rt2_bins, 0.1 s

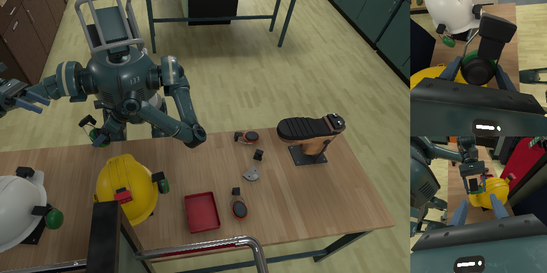R 309 -234 433, 25 84 -48, 93 -7 36, 51. L 351 -84 288, 14 -71 -69, -95 9 -29, 74. Base. Camera 1004 187 1087, -60 13 -79, 16 99 4

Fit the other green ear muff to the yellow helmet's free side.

0 128 128 128 128 128 128 136 130 112 135 122 125 126 106 128 128 128
